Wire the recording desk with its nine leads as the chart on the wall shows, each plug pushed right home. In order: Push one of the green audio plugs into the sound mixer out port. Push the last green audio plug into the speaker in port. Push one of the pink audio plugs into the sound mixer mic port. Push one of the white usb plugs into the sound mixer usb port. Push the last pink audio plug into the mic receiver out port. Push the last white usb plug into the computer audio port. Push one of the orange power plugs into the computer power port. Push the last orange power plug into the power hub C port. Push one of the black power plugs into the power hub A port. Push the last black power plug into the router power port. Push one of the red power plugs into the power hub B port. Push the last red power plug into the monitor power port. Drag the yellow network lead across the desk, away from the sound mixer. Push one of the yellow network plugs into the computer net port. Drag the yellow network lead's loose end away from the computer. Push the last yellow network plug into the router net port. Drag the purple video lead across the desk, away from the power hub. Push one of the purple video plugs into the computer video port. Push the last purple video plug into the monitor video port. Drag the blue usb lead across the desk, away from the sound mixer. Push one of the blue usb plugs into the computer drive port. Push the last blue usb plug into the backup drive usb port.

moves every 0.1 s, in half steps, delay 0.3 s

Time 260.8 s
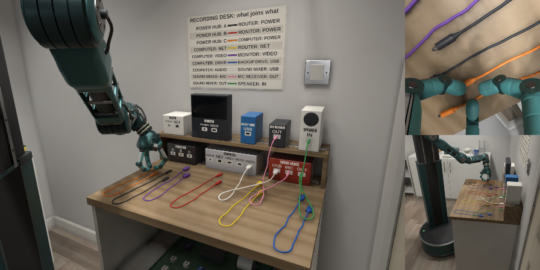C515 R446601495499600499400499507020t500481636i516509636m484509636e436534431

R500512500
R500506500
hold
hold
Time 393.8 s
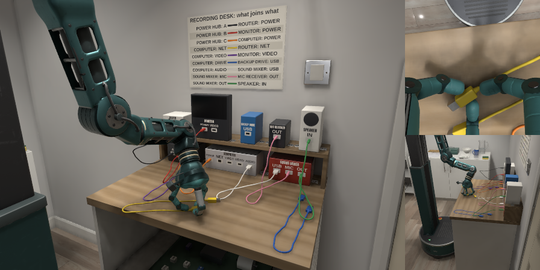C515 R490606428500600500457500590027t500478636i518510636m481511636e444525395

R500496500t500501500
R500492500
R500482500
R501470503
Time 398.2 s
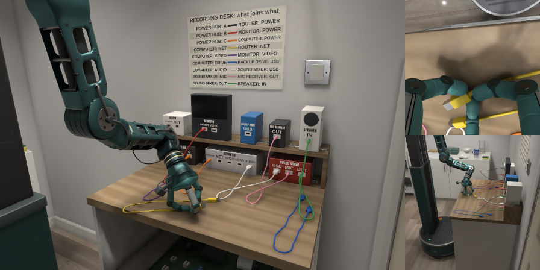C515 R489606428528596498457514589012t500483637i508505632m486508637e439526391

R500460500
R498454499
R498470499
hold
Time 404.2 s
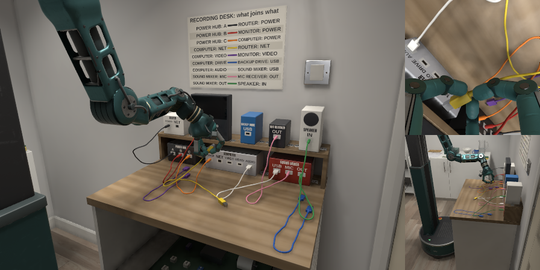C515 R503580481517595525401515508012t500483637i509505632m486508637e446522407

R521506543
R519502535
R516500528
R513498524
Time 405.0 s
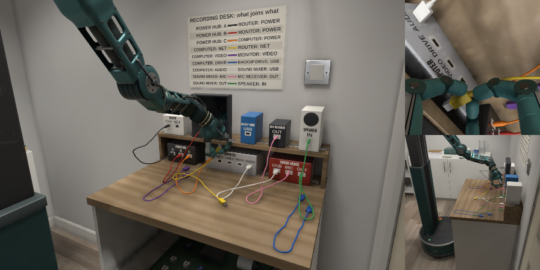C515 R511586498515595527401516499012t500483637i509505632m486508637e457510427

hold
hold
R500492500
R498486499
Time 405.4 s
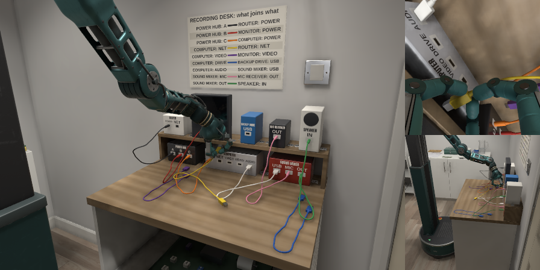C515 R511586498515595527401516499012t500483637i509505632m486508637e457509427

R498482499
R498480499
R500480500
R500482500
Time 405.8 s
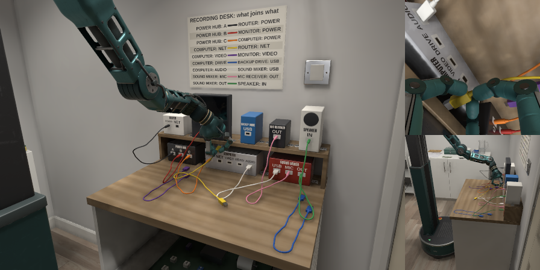C515 R511584498515595527401516499012t500483637i508505632m486508637e457510427

R501488498
hold
hold
hold
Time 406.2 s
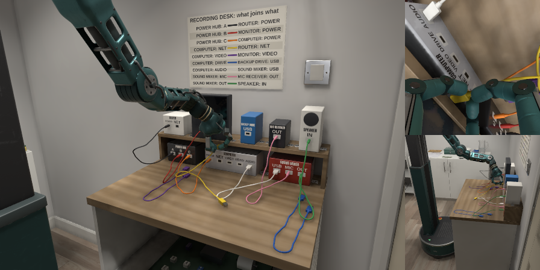C515 R511581498515595527401516499011t500483637i506504630m486508637e456511425

hold
R495504492
R490510482
R483510469
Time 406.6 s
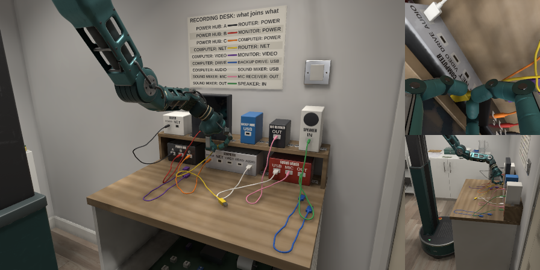C515 R511580498515595527401516499010t500483637i506504630m486508637e456511425

R480506463
R486504473
hold
R500500500
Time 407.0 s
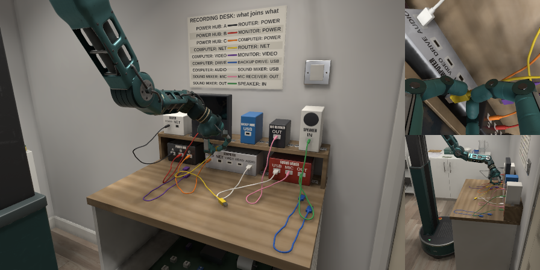C515 R509582493515595527401516499010t500483637i506504631m486508637e454514421

hold
hold
R500498500
hold
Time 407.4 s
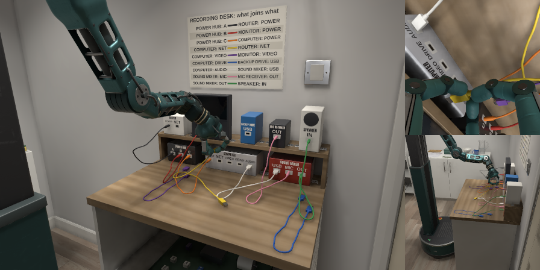C515 R508582491515595527401516499010t500483637i506504631m486508637e452516417

Re500508500
Re499522497
R500500500e499534495
Re499540495
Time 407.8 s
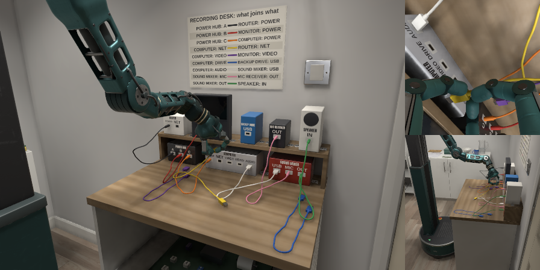C515 R508582491515595527401516499010t500483637i506504631m486508637e452517417

Re499540497
Re499542497
Re500540500
Re500538500
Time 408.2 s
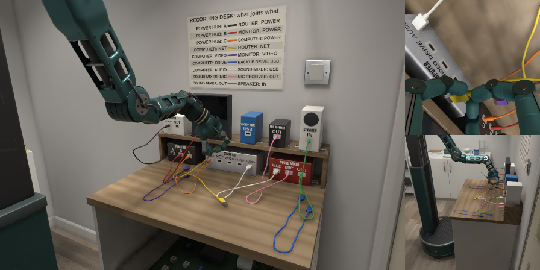C515 R508582491515595527401516499010t500483637i506504631m486508637e452524416

Re502532501
R500502500e502524501
Re502516501
hold
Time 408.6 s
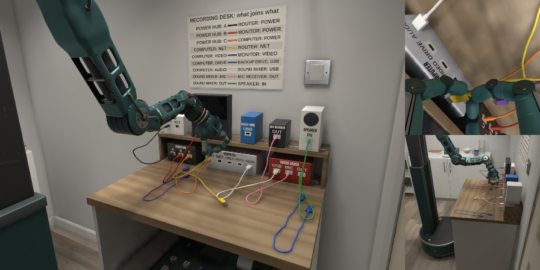C515 R508582491515595527401516499010t500483637i506504631m486508637e452530416

hold
hold
hold
R495532497495500504500
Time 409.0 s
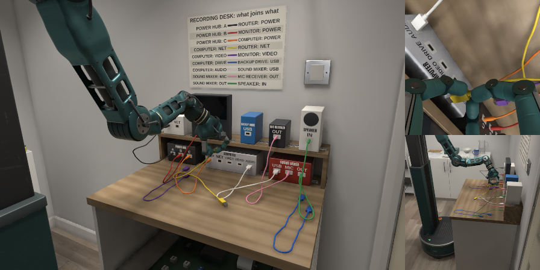C515 R508582491515595527401516499010t500483637i506504631m486508637e452534416

R490562494491500507500
R489572496490500506500
R495556504493500503500
R505540519
R512528526
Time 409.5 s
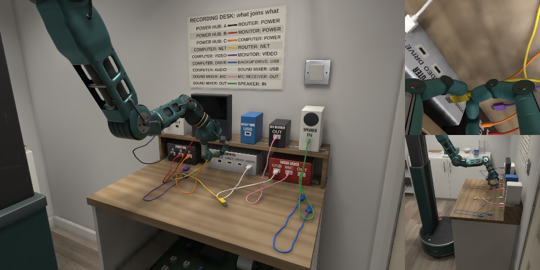C515 R506588490513596524401513499010t500483637i506504631m486508637e452534417

R511514521500500500500t500509495i499499501m511494493
hold
hold
R500498500
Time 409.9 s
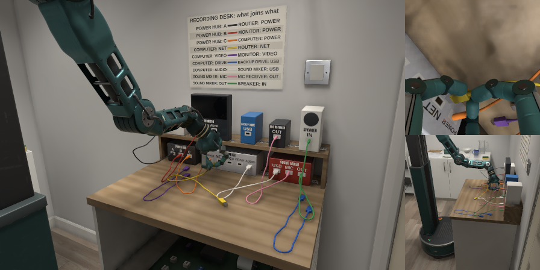C515 R507598494511597521401512499010t500483637i506504631m486508637e455529424

Rt500509494i498499499m512493492
hold
hold
R502498504503500499500
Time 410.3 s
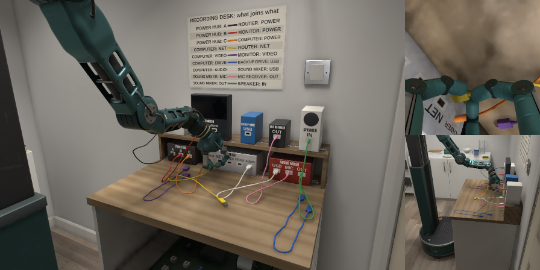C515 R508598494511597521401512499010t500483638i506503632m486508638e455529424

R503498507
R505496508505500499500
R506496510
R505498508
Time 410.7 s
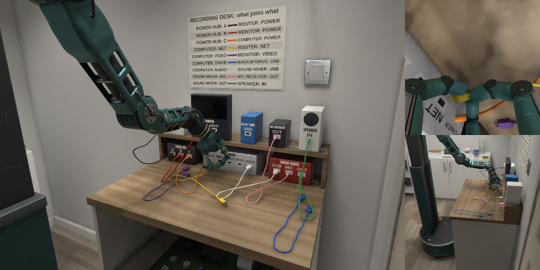C515 R508598494512597522401512499009t500483638i505503631m486508638e455529424

R504500509
R503502507
R503500507
hold
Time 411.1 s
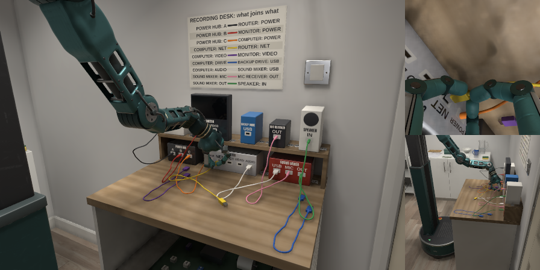C515 R509597496512596524401513499009t500483638i505503631m486508638e456528425

hold
R502498501
R503498502
hold
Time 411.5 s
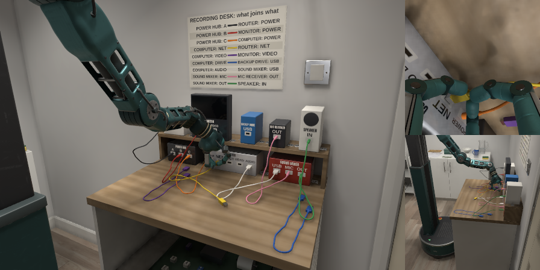C515 R509598497512596524401513499009t500483638i504503631m486508638e456527426

R501498503
R501498503
hold
Rt500512492i497498498m515491489
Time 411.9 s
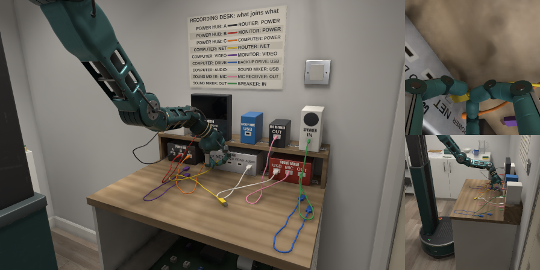C515 R509598497512596524401513499009t500483638i504503631m486508638e457527426

Rt500519487i490494491m523487480
Rt500525480i483490483m529483469
Rt500525479i486492486m530482468
Rt500525478i493496495
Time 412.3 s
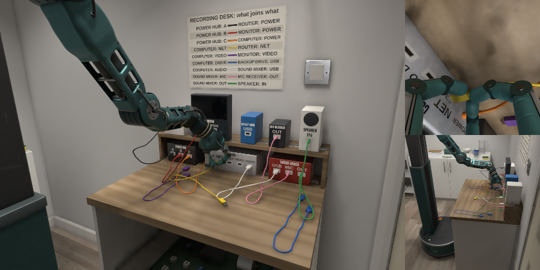C515 R509597497512596524401513499008t500483638i504502631m486508638e456527426

Ri500500504
Ri502501507m531482467
Ri502501504
R504498505i500500499
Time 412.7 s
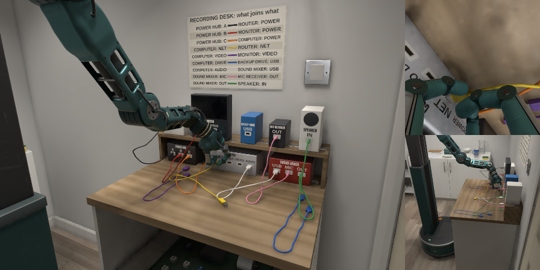C515 R509597497512596524401513499014t500484638i488493616m485508638e456527426

R507498509
R508498510
R510496511
R510496511
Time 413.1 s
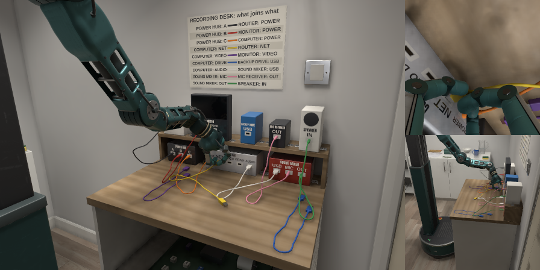C515 R509597497512596524401513499013t500485639i490494621m485508639e457527427

R511496513
R511496513503500499500
hold
hold
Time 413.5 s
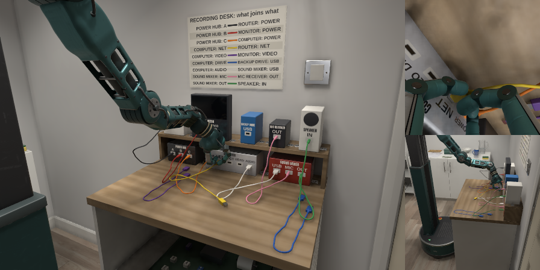C515 R510597498512596524401513499013t500485639i489494620m485508639e457526428

R511494513
R512494514
R513492517
R515492518
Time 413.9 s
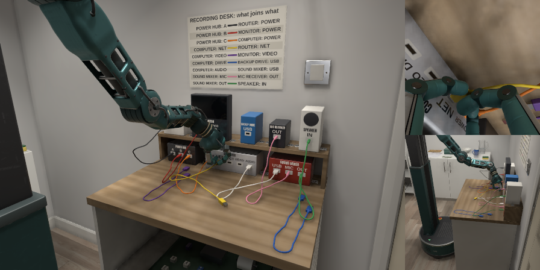C515 R510597498512596524401513498013t500485639i489494620m485508639e458526428

R511498516
R509500512
hold
R507496509
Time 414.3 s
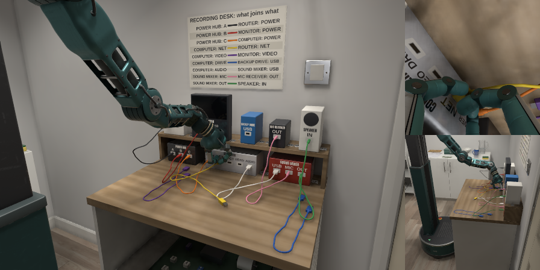C515 R511597500512596524401513498013t500485639i489494620m485508639e458524429

hold
hold
R506496506
R505496503
R502498501
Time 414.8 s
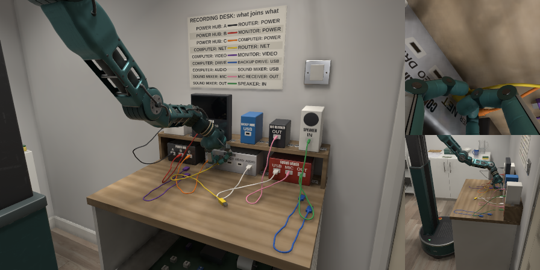C515 R511597500512596524401513498013t500485639i489494620m485508639e459524429

R501498498
hold
hold
Rt500520484m526485476
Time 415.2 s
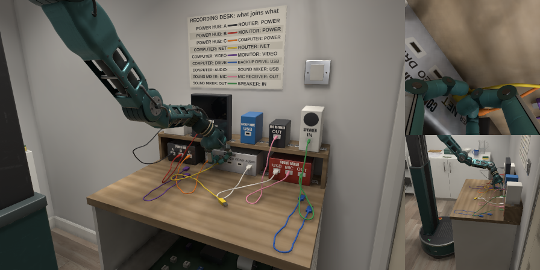C515 R511597500512596525401513499013t500485639i489494620m485508639e458525428

Rt500507495m510494493
Rt500499500m500500501
Rt500498500i501501500m499501500
Rt500498500i502501501m498501500
Rt500497500i503502501m498501500
Rt500495499i508505504m496503499
